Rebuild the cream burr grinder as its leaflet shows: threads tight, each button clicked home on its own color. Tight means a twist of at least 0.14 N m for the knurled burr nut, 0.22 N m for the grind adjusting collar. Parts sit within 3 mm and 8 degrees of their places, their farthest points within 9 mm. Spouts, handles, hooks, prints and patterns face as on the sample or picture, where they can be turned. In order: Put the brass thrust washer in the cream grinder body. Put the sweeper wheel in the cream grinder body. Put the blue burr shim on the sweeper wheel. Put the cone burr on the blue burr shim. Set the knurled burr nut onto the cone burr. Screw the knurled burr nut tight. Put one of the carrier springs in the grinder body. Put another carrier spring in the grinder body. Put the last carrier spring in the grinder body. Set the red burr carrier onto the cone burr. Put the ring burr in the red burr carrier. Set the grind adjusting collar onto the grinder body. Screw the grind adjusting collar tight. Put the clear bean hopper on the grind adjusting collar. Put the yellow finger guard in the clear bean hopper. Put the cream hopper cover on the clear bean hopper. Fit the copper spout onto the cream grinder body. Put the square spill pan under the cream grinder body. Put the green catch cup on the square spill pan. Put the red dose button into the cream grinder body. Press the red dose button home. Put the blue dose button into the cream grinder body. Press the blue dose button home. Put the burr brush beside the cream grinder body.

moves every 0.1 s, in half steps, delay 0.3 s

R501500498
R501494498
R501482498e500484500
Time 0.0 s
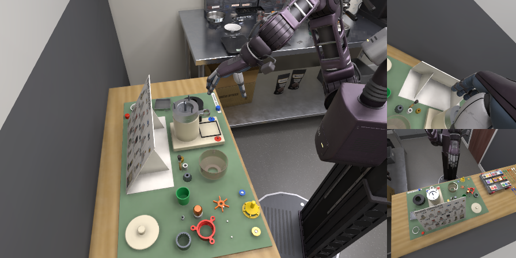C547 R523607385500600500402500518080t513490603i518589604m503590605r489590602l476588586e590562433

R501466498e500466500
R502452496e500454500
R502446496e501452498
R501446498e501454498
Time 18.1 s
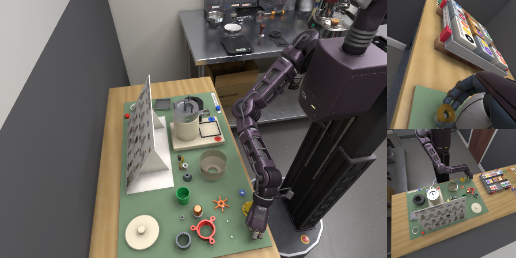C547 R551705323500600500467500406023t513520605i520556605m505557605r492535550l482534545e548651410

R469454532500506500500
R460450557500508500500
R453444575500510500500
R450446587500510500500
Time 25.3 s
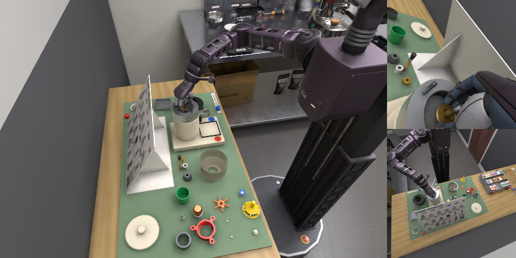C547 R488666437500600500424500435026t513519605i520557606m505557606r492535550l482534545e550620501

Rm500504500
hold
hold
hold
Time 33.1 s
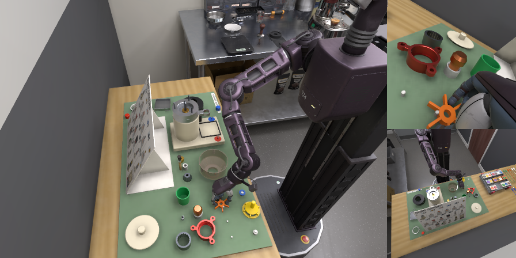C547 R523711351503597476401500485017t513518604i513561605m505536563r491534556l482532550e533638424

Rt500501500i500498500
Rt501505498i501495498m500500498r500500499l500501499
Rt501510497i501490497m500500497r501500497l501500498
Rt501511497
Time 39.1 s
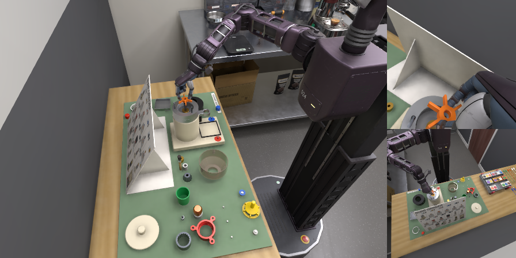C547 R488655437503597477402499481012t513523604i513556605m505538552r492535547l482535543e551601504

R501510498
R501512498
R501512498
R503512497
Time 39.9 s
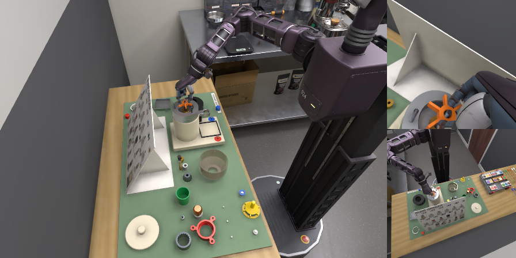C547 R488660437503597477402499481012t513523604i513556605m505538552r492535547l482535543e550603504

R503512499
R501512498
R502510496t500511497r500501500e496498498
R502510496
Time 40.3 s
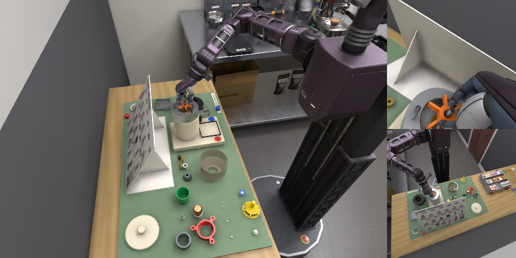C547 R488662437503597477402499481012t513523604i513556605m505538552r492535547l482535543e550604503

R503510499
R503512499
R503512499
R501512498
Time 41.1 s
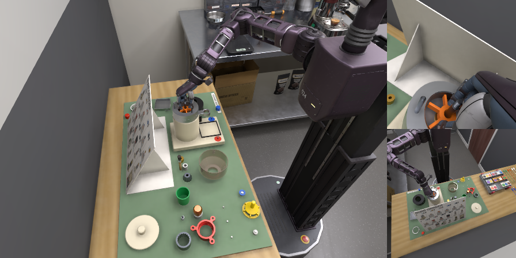C547 R488667437503597477402499481012t512523604i513556605m505538552r492536547l482535543e549605503

Rt501505499i501494499
Rt500500501i500499500
Rt500498500i500502500
Rt500496500i500504500
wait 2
Rm500499504r500498502l500498502
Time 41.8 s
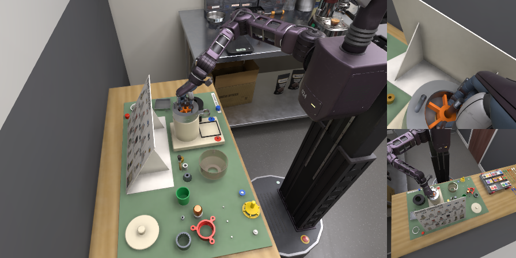C547 R488668437503597477402499481015t512520605i513558605m505538552r492536547l482535543e549606503

Rm500498506r500498505l500499504
Rm500499505r500499504
R503496499m500500505r500500503l500500502
Rm500500504r500500502l500500503
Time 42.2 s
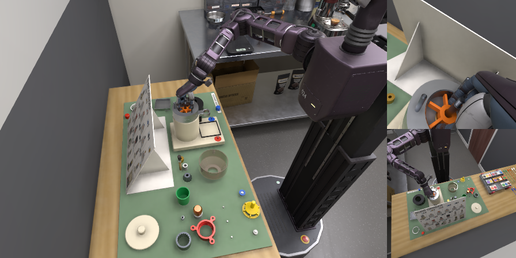C547 R488668437503597477402499481018t512518605i513560606m505538555r492535548l482534544e549606503

hold
R502492496r500500502
R502480496m500500501
R501464498r500500502l501500501
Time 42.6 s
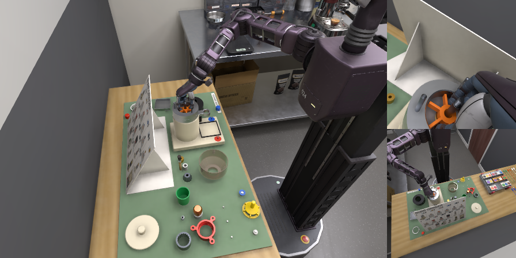C547 R488667437503597477402499481018t512518605i513560606m505537561r492534552l482533548e549606503

R503452499l501499501
R503448499t501500500
R503450497
R501460498
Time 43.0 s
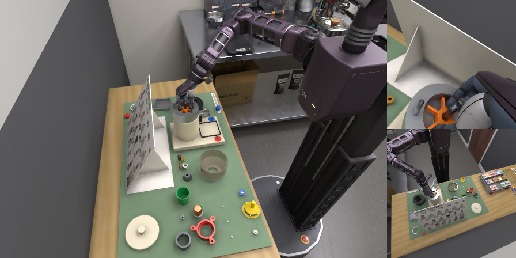C547 R488663437503597477402499481018t512518605i513560606m505536562r492534554l482533549e550603503

R501480498
hold
hold
hold
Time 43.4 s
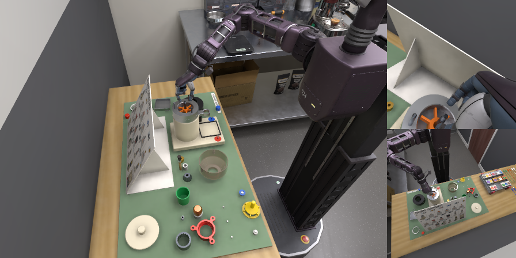C547 R488654437503597477402499481018t513518605i513560606m505536562r492534555l482532550e551601504

Rt500497501i500504501m500500504
Rt500489501i501514501m499502517
Rt500479500i503522500m498520535
Rt500476498i505521498m500546537
Rt500482497i505515497m501546524
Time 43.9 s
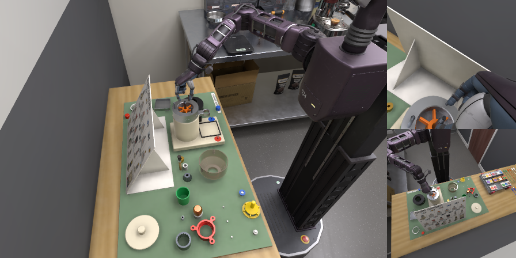C547 R488654437503597477402499481024t513514605i513566607m505536568r492534555l482532550e551601504

Rt500490498i504508498m502535508
hold
hold
hold
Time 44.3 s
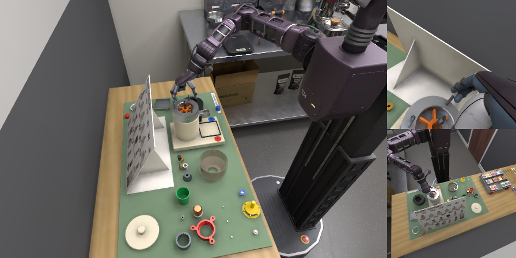C547 R488654437503597477402499481080t513491603i519588604m505583606r492534555l482532550e551601504

R508478492501496503500t500505501i500493501m500495499
R513460486501494503500t500512501i500485501m500489499e504482502
R524458473502492501500t500515501i500486501m500489500e501476498
R536474461502490501500t500513500i500488500m500487500
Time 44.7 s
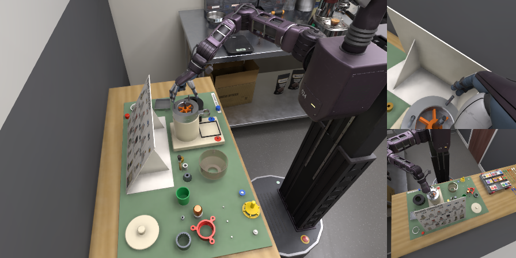C547 R489653437503597477402498480080t513490603i520588605m506588605r492534555l482532550e551601504

R551498448504486502500t500512500i500488500m500488500
R560518436506484502500t500506500i500496500m500488500
R566536428506480502500t500506500i500495500m500495500
R569546425506478502500t500501500i500499500m500501500
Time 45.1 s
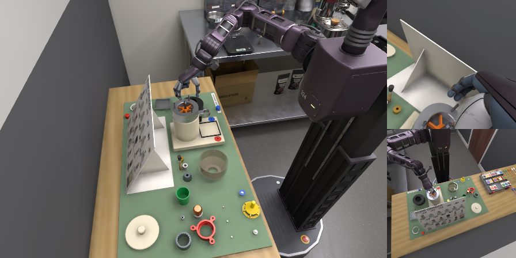C547 R497648428503598480404497472048t513509604i520568605m505570605r492534555l482532550e550597503

R571554426506476502500t500505500i500496500m500499500
R570558428507474505500t500503500i500498500m500498500
R568560427507472505500t500503500i500498500e454530445
R566562426507472505500t500499500m499500500
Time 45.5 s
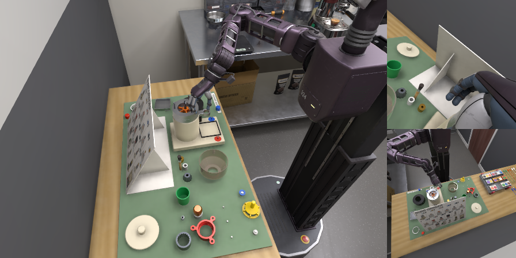C547 R508656416504599484409497459042t513512604i520566605m506568605r492534555l482532550e543601497

R565562423507474503500t499500500i501500500m500499500
R564562425507474503500t499500500i500501500
R563560423507474503500t500501500
R562558422507474505500e468548408
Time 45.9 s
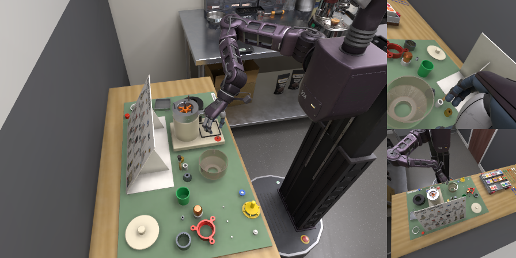C547 R522669401503599490418497443038t513514605i520564605m505566605r492534555l482532550e534608485

R559558417507474505500e473546401
R557556413505476504500e482548394
R553552412506478502500
R548548412506480502500
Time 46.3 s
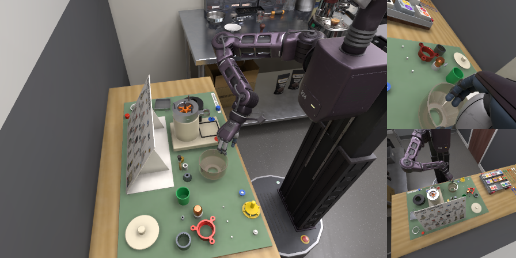C547 R533681386502600495430498429038t512514605i520565605m505565605r492534555l482532550e527618466

R537540418505484504500
R529532427503488503500e508526421
R517526451502492501500e507516449
R508524475500496500500e507514475
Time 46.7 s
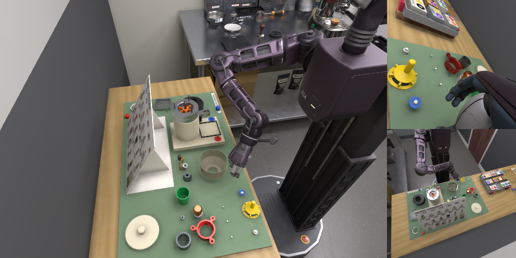C547 R543691369500600499441500420038t512514605i520565605m505565605r492534555l482532550e526627446

R504518491
R502508496
hold
hold
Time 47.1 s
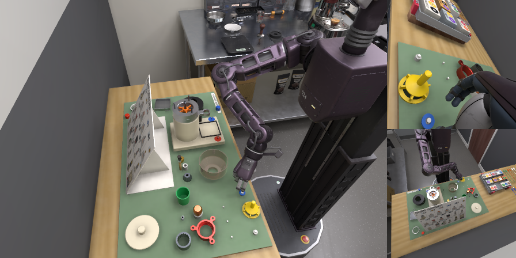C547 R545696362500600500444500417038t512514605i520565605m505565605r492534555l482532550e527630438

R500524500
R498546499
R499560497
R501562498e515534496
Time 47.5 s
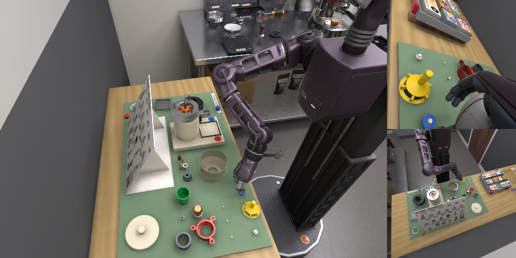C547 R545697362500600500444500417038t512514605i520565605m505565605r492534555l482532550e528632438

R503552499
R503536499
R503518499
hold
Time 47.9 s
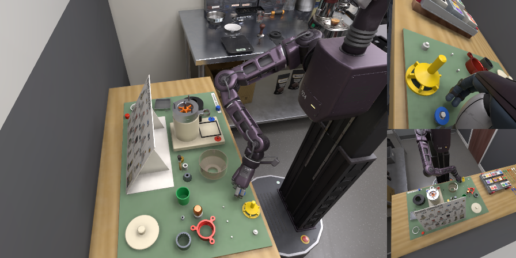C547 R544709361500600500444500417038t512514605i520565605m505565605r492534555l482532550e531639438

hold
R503494499t500505500i500495500m500495500
R503488499
R501488498i500495500m500495500
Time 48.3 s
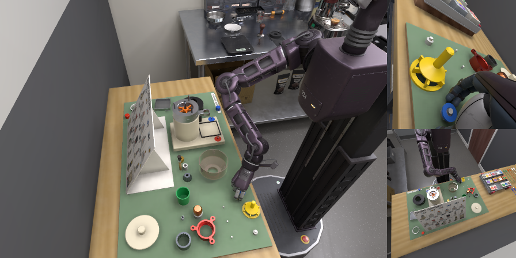C547 R544711361500600500444500417038t512514604i520565605m505565605r492534555l482532550e532640438

Rt500504500i500495500m500495500
Rt500504500i500495500m500495500
Rt500504500i500495500m500495500
Rt500504500i500495500m500495500
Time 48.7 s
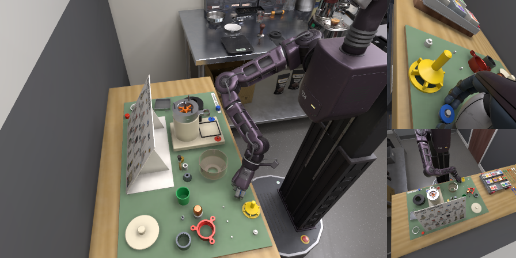C547 R544710361500600500444500417027t513519604i520559605m505559605r492534555l482532550e531639438

Rt500499500i500494500m500495500
Rt500502499i500498499m500499499
R502500501t501507499i500498499m500499499r500500499l500501499
Rr500500498l500500498
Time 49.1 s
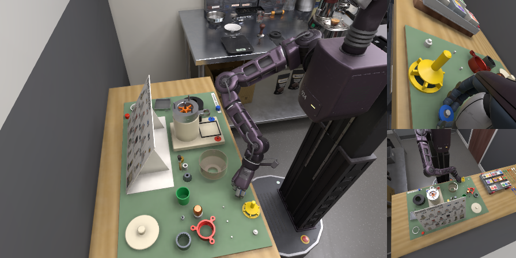C547 R544709361500600500444500417020t513521605i520554606m505554606r492534555l482532550e531639438

Ri500497499m500497499
R500500500r500500498l500500498
Ri499496499r500500498
Rl500501498
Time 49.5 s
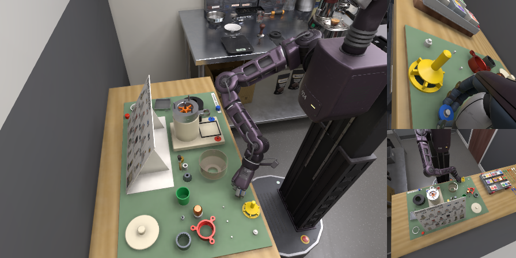C547 R544709362500600500444500417019t513523605i520555606m506554605r492534553l482533548e531639438

hold
Rr499501499
hold
hold
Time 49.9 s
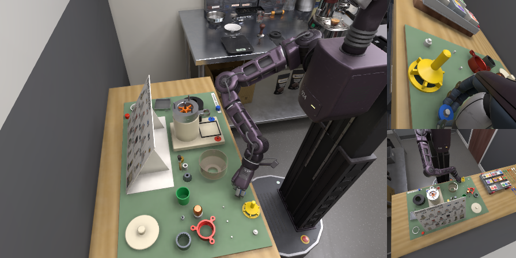C547 R544710362500600500444500417018t513523605i520555605m506554605r492534551l482534546e531639438

R503488499
R502472501
R499452513
R493438525500502500500e479456528
R486424542500504500500e476442540
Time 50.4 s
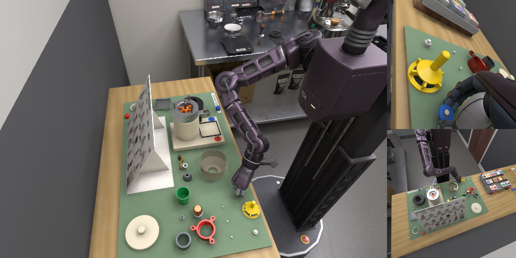C547 R544707362500600500444500417018t513523605i520554605m506554605r491534551l482534546e531638438

R482416553500506500500e477434553
R476410561500506500500e481426566
R470410565503506499500
R464414569503508499500
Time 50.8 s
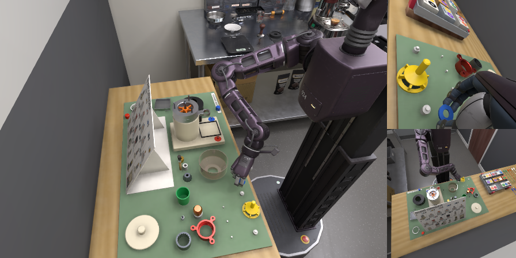C547 R542693369500600499442499419018t513523605i520554605m506554605r491534551l482534546e526628446

R458418573500508500500
R451424575500508500500
R446430577502510501500
R441436577502510501500
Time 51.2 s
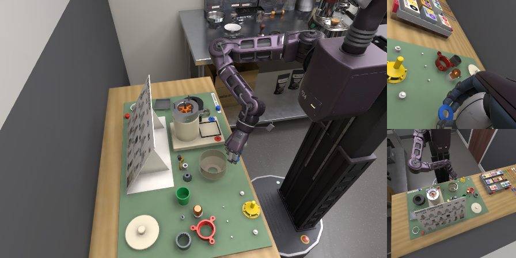C547 R535675383500600500438500422018t513523605i520554605m506554605r491534551l482534546e525613463

R437442575500510500500e544438586
R432446578500508500500
R428452578501508498500
R427458580503508499500
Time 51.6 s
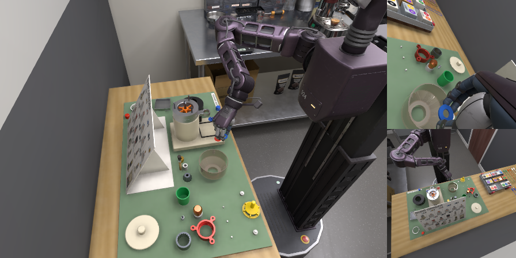C547 R523662399500600500433499426018t513523605i520554605m506554605r491534551l482534546e532600482

R425462579502510501500
R425464579502508501500
R423466578500508500500
R427472575500506500500e529490528
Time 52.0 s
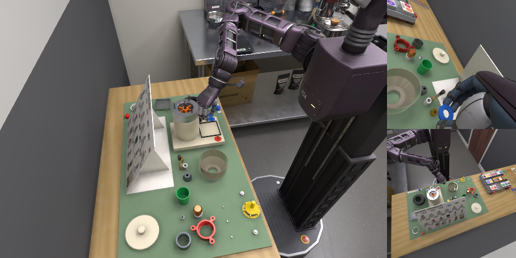C547 R508653416500600500428500430018t513523605i520554605m506554605r491534551l482534546e542593495

R436480568502506501500t500506498
R448492556
R462506538502502501500
R478522521
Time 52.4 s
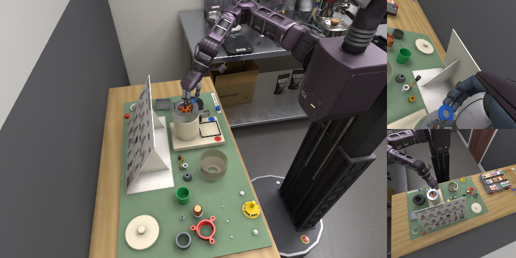C547 R493648431500600499425500434018t513523605i520554605m506554605r491534551l482534546e548592501

R492528508
R500522500
R503510497
R503504497
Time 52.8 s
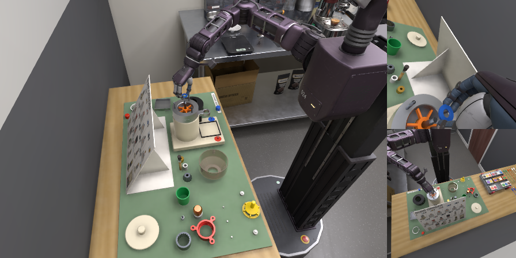C547 R488651437500600500425500434018t513523604i520554605m506554605r491534551l482534546e548594501

hold
hold
hold
R503502499
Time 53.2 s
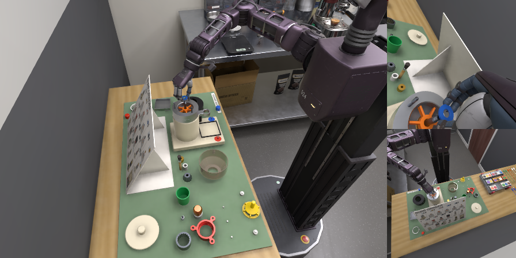C547 R488653437500600500424500434018t513523604i520554605m506554605r491534551l482534546e548594501

R503506499
R503510497
R503510497
R503510497
R501512498
R501512498
